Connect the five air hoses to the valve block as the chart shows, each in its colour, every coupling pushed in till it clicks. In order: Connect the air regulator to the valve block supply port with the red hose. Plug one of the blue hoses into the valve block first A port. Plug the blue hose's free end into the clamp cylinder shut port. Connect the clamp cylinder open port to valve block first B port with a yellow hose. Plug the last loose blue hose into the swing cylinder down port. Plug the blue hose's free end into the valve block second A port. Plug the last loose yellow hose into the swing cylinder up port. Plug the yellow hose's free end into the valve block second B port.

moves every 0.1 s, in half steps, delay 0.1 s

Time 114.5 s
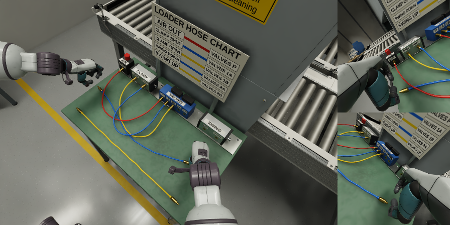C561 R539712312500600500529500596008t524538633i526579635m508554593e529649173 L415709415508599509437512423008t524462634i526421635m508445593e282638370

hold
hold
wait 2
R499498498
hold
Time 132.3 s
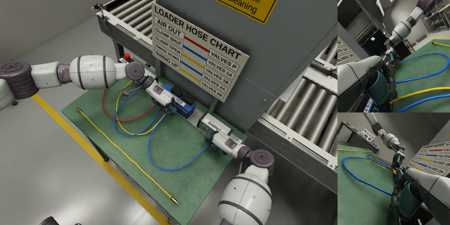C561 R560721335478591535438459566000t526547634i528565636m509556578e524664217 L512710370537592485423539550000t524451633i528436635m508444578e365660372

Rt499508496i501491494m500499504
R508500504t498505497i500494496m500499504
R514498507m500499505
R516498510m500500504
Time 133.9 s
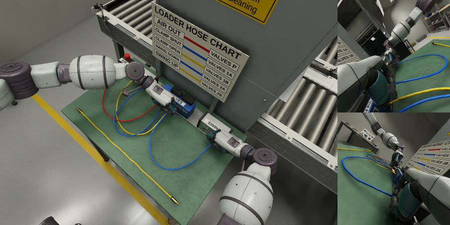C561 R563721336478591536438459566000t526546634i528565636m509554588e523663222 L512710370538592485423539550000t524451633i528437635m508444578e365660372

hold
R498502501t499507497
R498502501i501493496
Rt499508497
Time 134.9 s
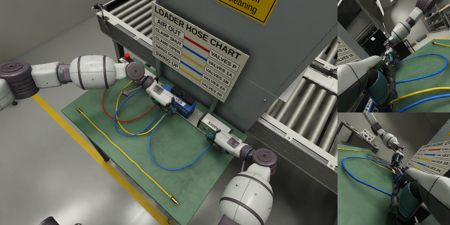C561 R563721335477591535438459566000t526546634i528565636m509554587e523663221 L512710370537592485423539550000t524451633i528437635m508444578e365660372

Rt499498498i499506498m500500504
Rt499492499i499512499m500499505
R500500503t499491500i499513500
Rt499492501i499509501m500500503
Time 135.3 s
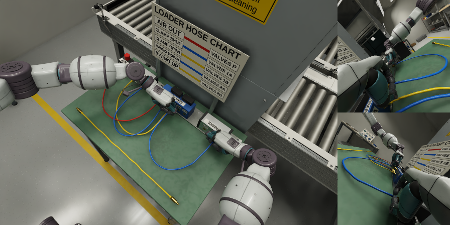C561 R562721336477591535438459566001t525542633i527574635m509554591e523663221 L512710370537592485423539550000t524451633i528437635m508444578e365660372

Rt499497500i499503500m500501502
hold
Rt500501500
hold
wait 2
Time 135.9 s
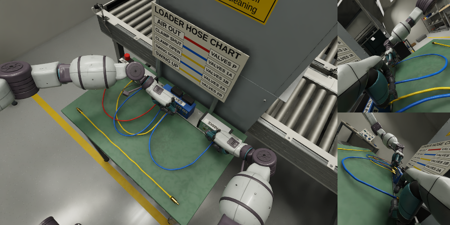C561 R563721336478591535438459566009t524538633i526579635m509554593e523663221 L512710370537592485423539550000t524451633i528437635m508444578e365660372

hold
R504484492499500498500 L503498482502502506500
R506466485495498497500 L509496464505504512500
R503452482488496492500e517458480 L516492445510508518500t502490495i502509495
R497450481480492486500 L521494435514510525500t502488494i502511494
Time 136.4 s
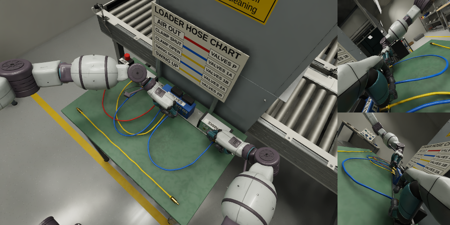C561 R563716334479592533436462567009t524538633i526579635m509554593e524662219 L513710365532594487422534553000t524451633i528437635m508444578e367658372

R498454479477490482500 L529496436515510530500t502490495i501509494e576434488
R498464479477490482500 L534508445513510531500t501488494i500511493e588440478
R502480472475492482500 L530536461515510530500t503486493i502513492
R506494464475492482500 L520562478513510528500t503484491i503514490
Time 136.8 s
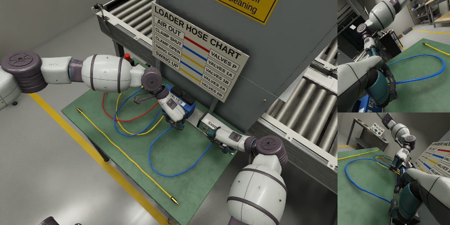C561 R563708329488598518429479567009t524538633i526579635m509554593e528651216 L518710354513599494422514561000t523451633i528437635m508444578e382646369

R507504462477492485500 L511566491509506516500t503483490i503516489
R507510465483494489500 L503558497t504481489i504517488e520520483
R505510472489496493500 L498544501
R503508479 L498528501t504483490i504516489
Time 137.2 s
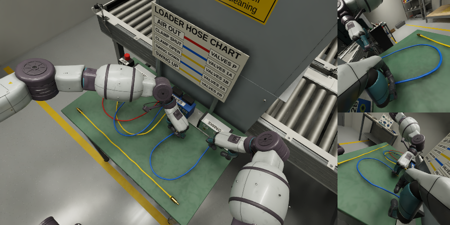C561 R565709321499600502424498565009t524538633i526579635m509554593e529646214 L520724351500600500424500565000t523451633i528437635m508444578e393648363

R502506487 L499518498i503515490
R502502496 Lt503487494i503512493m500500499
Lt502491496i502508495
hold
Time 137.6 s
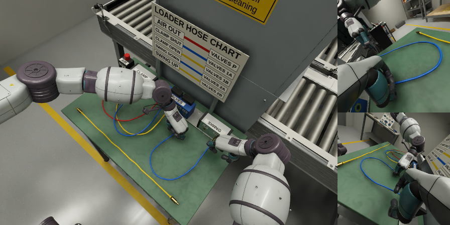C561 R566710317500600500424500565009t524538633i526579635m509554593e529646212 L520728351501600500424500565000t523451633i528437635m508444578e393650362

hold
Lm500500501
hold
Lt501493496i500507495m500501502
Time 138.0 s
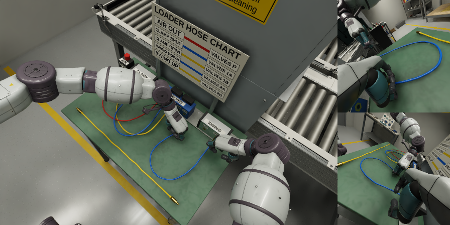C561 R566710318500600500424500565009t524538633i526579635m509554593e529646212 L520728351501600500424500564000t524451633i530437635m508444578e393650362

Lt501500498i499500498m500501506
L501502502t500508500i498490500m500502510
Lt500511501i498485501m500500507
L500500500t501510501i498486501m500500508
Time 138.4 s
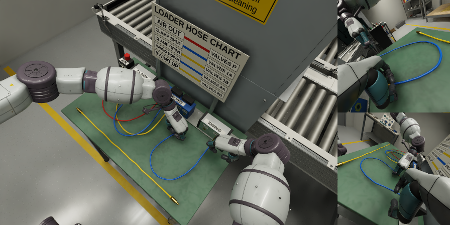C561 R566710318500600500424500565009t524538633i526579635m509554593e529646212 L520728351501600500424500564000t524455633i529431635m508446586e393650362

Lt500506500i498492500m500500506
Li498496500
Lt500500499i498498500
Lt500499500
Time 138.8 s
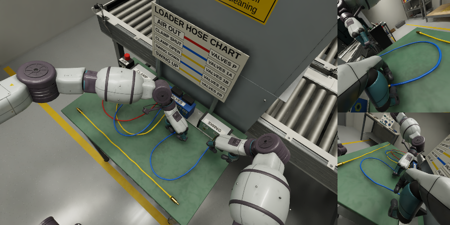C561 R566710318500600500424500565009t524538633i526579635m509554593e529646212 L520728351501600500424500564010t524463633i526420635m508446593e393650362

Li499500500
hold
Li499501500
hold
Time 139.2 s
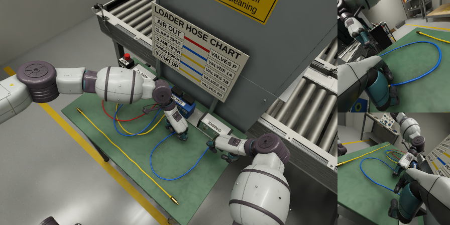C561 R566710318500600500424500565009t524538633i526579635m509554593e529646212 L520728351501600500424500564009t524462633i526419635m508446593e393650362

R494498505 L500488500i499501500
R482496515 L499468498i499502500
R468494527 L492444496i500501500
R459492535e501494510 L484424493499498498500i500501500e474456525
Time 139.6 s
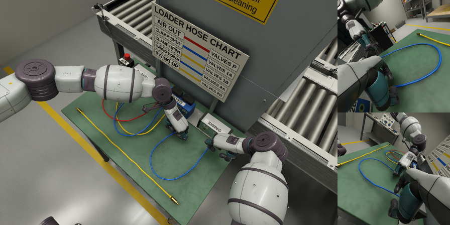C561 R563709320500600500424500565009t524538633i526579635m509554593e529646212 L519723351500600500424500564008t524462633i526421635m508446593e393648363

R454490539e500492513 L471426509495498494500e453462532
R451490541e497496515 L453442540494496490500e427482538
R448494544 L438462566493496485500e410504539
R448494544 L432474578491496484500e403516534
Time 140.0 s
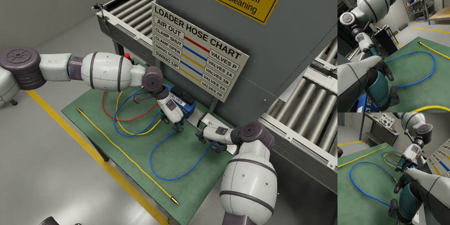C561 R553707328500600500424500565009t524538633i526579635m509554593e529645216 L512709355506600498422506562008t524462633i526421635m508446593e382641370

R449496545 L432484581489494483500e405524528
R451500544 L432488578489494483500e409530522
R450502543 L434490580490494482500e411532515
R450504543 L432496581490494482500e417532510
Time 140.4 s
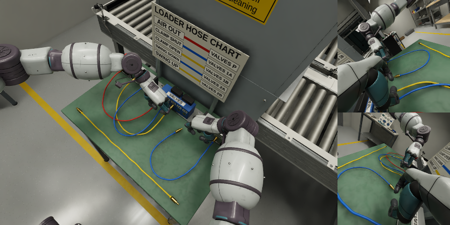C561 R542707339500600500424500565009t524538633i526579635m509554593e528645221 L498705372520598492421521558008t524462633i526421635m508446593e362645376

R453506540 L432498581490494482500e423532505
R456512535 L431508579491494484500e430536501
R463512531 L437512577494494487500e441532498
R471512527 L443514569494496490500e455528496
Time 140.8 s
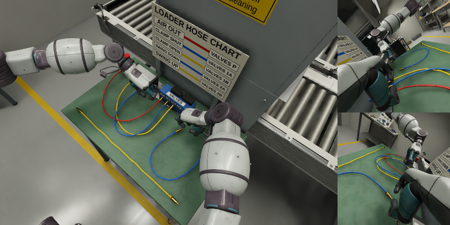C561 R532709347500600500424500565009t524538633i526579635m509554593e526647226 L483705390532594487422534553008t524462633i526421635m508446593e345652378

R475510523 L453514558495498491500e468520496
R479510518 L462514548
R483506514 L471512537
R488506510 L479510525
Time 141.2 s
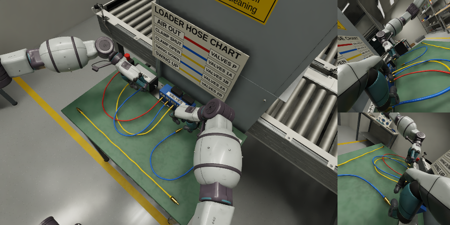C561 R527711352500600500424500565009t524538633i526579635m509554593e524648230 L474707402538591485424540551008t524462633i526421635m508446593e337657377

R492504506 L488506513
hold
L500500500
hold
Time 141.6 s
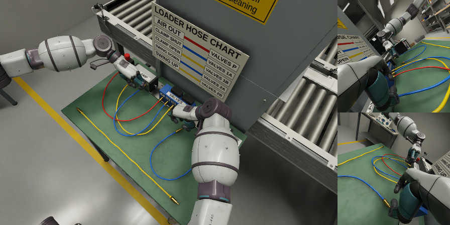C561 R525711353500600500424500565009t524538633i526579635m509554593e524649232 L472708404537592485424540551008t524462633i526421635m508446593e336657377

hold
hold
R493512498500514500500
R488524495500526500500
R487528490500532500500
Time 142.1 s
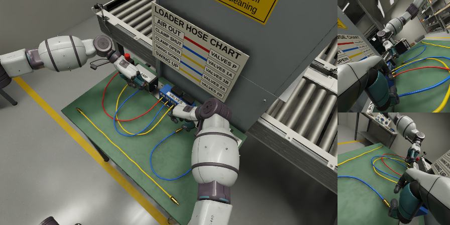C561 R525712353500600500424500566009t524538633i526579635m509554593e524649230 L472708404537592485423539551008t524462633i526421635m508446593e336657377

R491522492500534500500
R490522495500532500500e510498463
R490524495502532499500e510496465
R490528495502530499500e507500471
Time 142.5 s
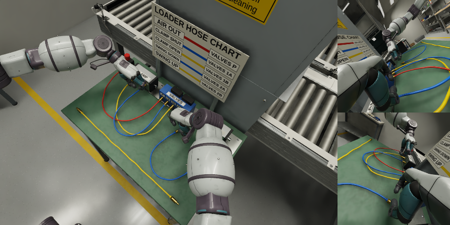C561 R523718352500600499445500583009t524538633i526579635m509554593e526650222 L472708404537592485424539551008t524462633i526421635m508446593e336657377

R493532495503526500500e503506476
R495538497501516502500e500512487
R497540497
R499534498
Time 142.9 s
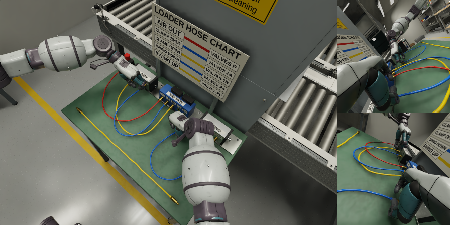C561 R521724351500600500461500592009t524538633i526579635m509554593e527651218 L472708404537592485423539551008t524462633i526421635m508446593e336657377

R500524500
R500512500
hold
R499504498i500500501
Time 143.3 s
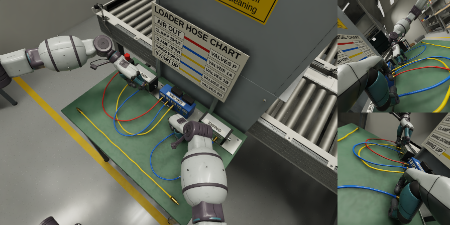C561 R521729351500600500461500592008t524538633i526579635m509554593e526654218 L472708404537592485423539551008t524462633i526421635m508446593e336657377

hold
Rt500501500i500499501
Rt500504500i500496501
hold
R499506498t500504500i500496501
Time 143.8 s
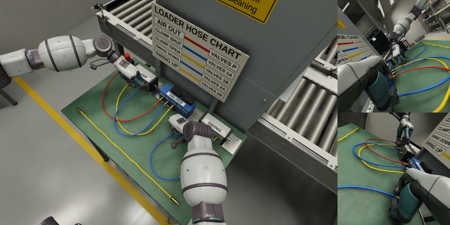C561 R521729351500600500461499592005t524540633i526576635m509554593e526654218 L472708404537592485423539551008t524462633i526421635m508446593e336657377

Rt500503500i500495500
Rt500503500
Rt500503500i500496501
Rt500503500i500496501
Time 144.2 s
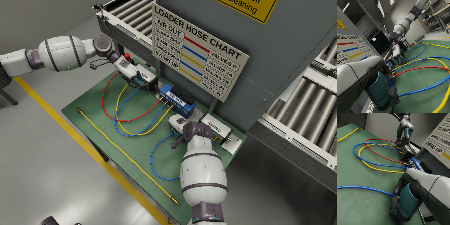C561 R520729351500600500461499592000t524544633i527571635m509554593e526654218 L472708404537592485423539551008t524462633i526421635m508446593e336657377

Rt500504500i500496501
Rt500500499i500500501
Rt501507496i501494497m500500498
Rt502515492i503487492m500499496
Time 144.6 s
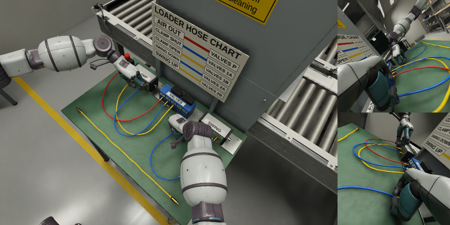C561 R520729351500600500461499592000t524545634i527569635m509554593e526654218 L472708404537592485423539551008t524462633i526421635m508446593e336657377

R500502497t503520489i504482489
R499486498503496500500i503484491m500500496
R497464500508492504500t502515492i501486492m500500496
R495450504516486507500t502510495i502491496m500500496
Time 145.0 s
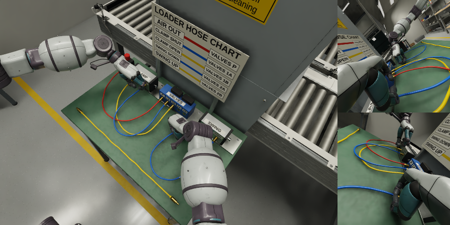C561 R520728351499600502460498591000t524550631i528565633m509554588e527654217 L472708404537592485423539551008t524462633i526421635m508446593e336657377

R491448508523482509500t501507497i501494498m500500496e501510483
R486454514525478511500t501509496i500491496m500500496e498518491
R484460521526478512500t501512494i500489494m500500496e493530501
R484468527526478512500t502514493i502487493m500500496e486538509
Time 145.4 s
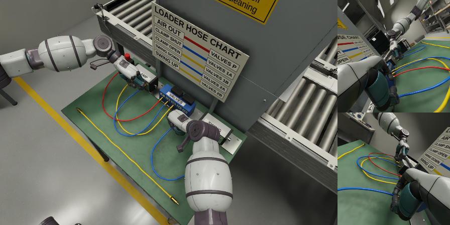C561 R518717354492598518448480583000t524550632i528565634m509554583e527656214 L472708404537592485423539551008t524462633i526421635m508446593e336657377

R485470531526478512500t503516491i502486491m500501497e483538520
R485490539523480512500t502517490i500484490e477542535
R491516545519484510500t502517490m500502499e472546547
R501534541511492507500t503517490i503484490e473536546
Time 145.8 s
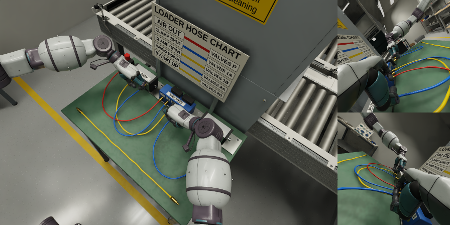C561 R514713362480592533439462569000t524550632i528564634m509555579e523664218 L472708404537592485423539551008t524462633i526421635m508446593e336657377

R510542531504498502500e480524538
R510536518
R505526509
R505510503t503516491i503485491
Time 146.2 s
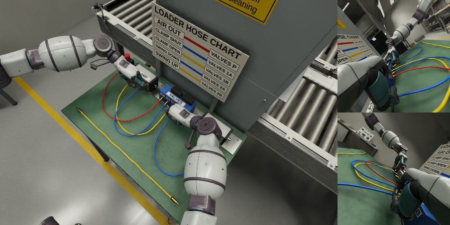C561 R515721367477591535438458566000t524550633i528564634m509556579e519670227 L472709404537592485423539551008t524462633i526421635m508446593e336658377

Rt502512493i502489493m500500499
Rt501508496i501492496m500500498
Rm500500499
Ri500493496
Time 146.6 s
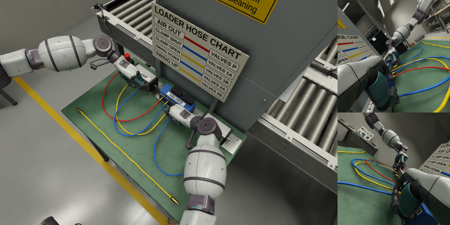C561 R516721368478591536438459566000t525550633i529565635m509556578e518671228 L472708404537592485423539551008t524462633i526421635m508446593e336657377

Rm500500501
R500500500i502492496
hold
hold
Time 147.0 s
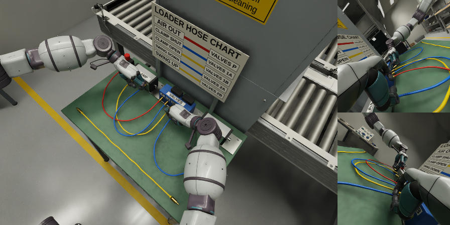C561 R516721368478591536438459567000t524550633i529565635m509556578e518671228 L472708404537592485423539551008t524462633i526421635m508446593e336657377

hold
hold
hold
hold
hold
